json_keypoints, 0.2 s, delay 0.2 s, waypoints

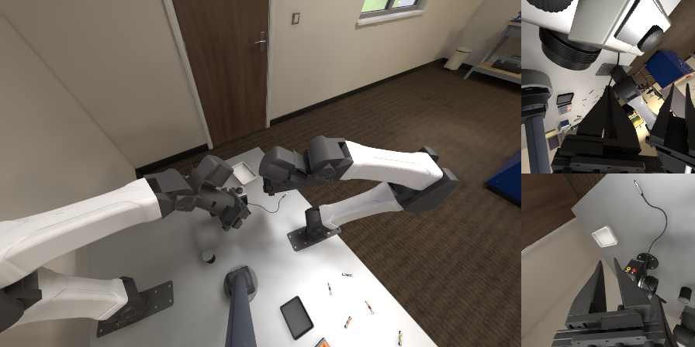R 215 -221 195, 65 13 -74, -76 15 -64, 20. L 168 -76 152, -22 -63 -75, 35 -77 54, 2. Camera -89 -28 640, 59 -23 -77, -36 -93 0
{"right": {"points": [136.1, -236.8, 284.0, 229.6, -223.7, 207.3, 199.6, -217.9, 182.0]}, "left": {"points": [193.5, -1.3, 242.0, 171.6, -85.0, 158.0, 163.8, -67.9, 146.1]}}

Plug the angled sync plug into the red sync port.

{"right": {"points": [116.4, -230.0, 281.1, 208.3, -192.9, 210.7, 179.9, -195.9, 183.2]}, "left": {"points": [193.5, -1.3, 242.0, 171.4, -84.4, 157.7, 164.0, -68.4, 146.4]}}
